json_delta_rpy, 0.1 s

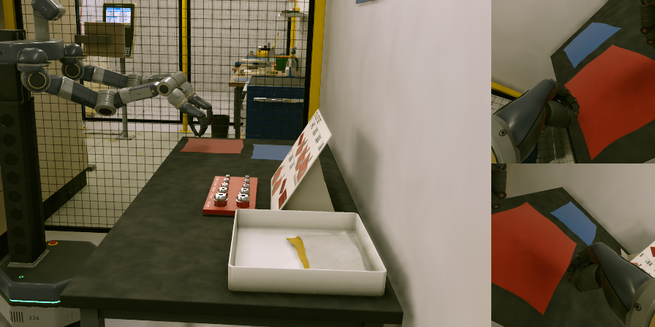R 722 -109 82, 7 0 -100, 100 7 7, 0, tips 16 42 122, 21 54 124, 4 54 125, -13 57 122, -27 59 110. L 724 100 80, 7 -1 -100, -99 8 -7, 0, tips 15 -44 122, 21 -53 124, 4 -55 124, -13 -57 122, -27 -59 109. Base. Camera 995 -2240 554, -3 96 -27, 100 4 2

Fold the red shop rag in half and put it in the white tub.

{"right": {"position": {"x": 4.6, "y": 3.9, "z": -11.0}, "rotation": {"roll": 0.2, "pitch": 0.7, "yaw": 0.0}, "thumb": {"thumb_x": -1.8, "thumb_y": -11.1, "thumb_z": 3.9}, "index": {"index_x": 0.1, "index_y": 5.6, "index_z": 2.0}, "middle": {"middle_x": 0.0, "middle_y": 3.6, "middle_z": 1.7}}, "left": {"position": {"x": 4.5, "y": 4.9, "z": -11.4}, "rotation": {"roll": 0.0, "pitch": 0.9, "yaw": 0.0}, "grip": 0.01, "thumb": {"thumb_x": -0.1, "thumb_y": -3.5, "thumb_z": -0.5}, "index": {"index_x": 0.0, "index_y": 2.5, "index_z": -0.1}}}
